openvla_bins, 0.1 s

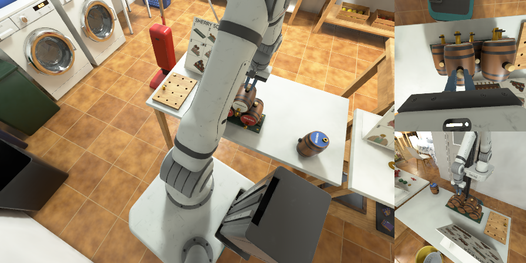R 237 -206 801, -4 47 88, -90 -41 17, 16. Base. Head -55 61. Camera 833, 0 -49 -87

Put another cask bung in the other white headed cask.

128 128 129 128 128 128 1 128 128 128 128 128
